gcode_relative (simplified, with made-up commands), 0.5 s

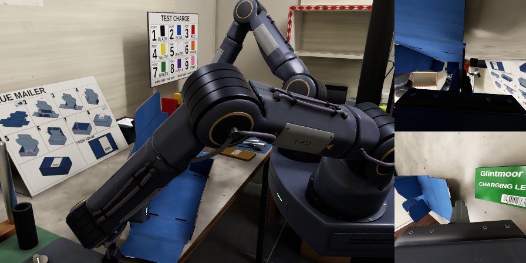R 388 -269 36, 11 59 -80, -16 -79 -60, 0. L 524 86 62, -18 -93 -33, 98 -19 1, 3. Base. Camera 381 771 469, 1 -95 -33, -100 -1 1

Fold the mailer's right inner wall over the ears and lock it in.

T1 G91 G1 X8.3 Y40.3 Z53.4 A1.9 B-0.4 C0.0 S0.0
T2 G91 G1 X0.0 Y0.0 Z0.0 A0.0 B0.0 C0.0 S1.1
